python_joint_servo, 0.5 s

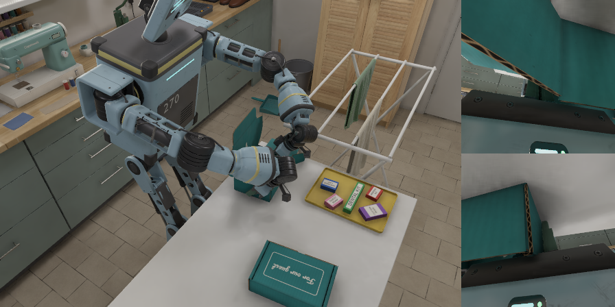R joints 92 8 -112 52 -58 93 39, 440 -94 20, -61 1 -79, 0 -100 -2, 16. L joints 94 12 -116 58 -54 91 41, 424 113 20, -63 -1 -78, 2 -100 0, 2. Torso joints 498. Base. Camera 841 -916 998, -38 65 -66, 88 48 -4
right.servo_j([1.605, 0.140, -1.952, 0.900, -1.009, 1.630, 0.678])
right.gripper.move(0.016)
left.servo_j([1.641, 0.203, -2.020, 1.010, -0.951, 1.591, 0.709])
left.gripper.move(0.002)
torso.move(0.498)
base.move(0.000, 0.000, 0.000)

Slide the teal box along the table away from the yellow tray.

right.servo_j([1.599, 0.121, -1.948, 0.861, -0.979, 1.717, 0.669])
left.servo_j([1.650, 0.217, -2.018, 1.039, -0.951, 1.579, 0.723])
left.gripper.move(0.000)
